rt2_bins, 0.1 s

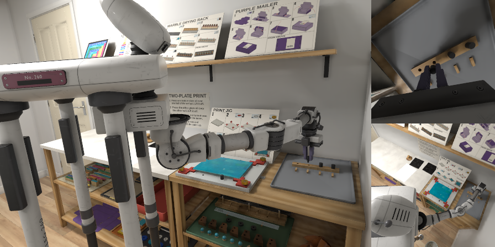R 882 325 860, 7 6 -100, 64 -77 0, 14. Base. Camera 281 -719 1326, 1 97 -23, 100 -3 -7

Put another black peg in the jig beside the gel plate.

0 112 127 133 129 128 129 255 128 128 128
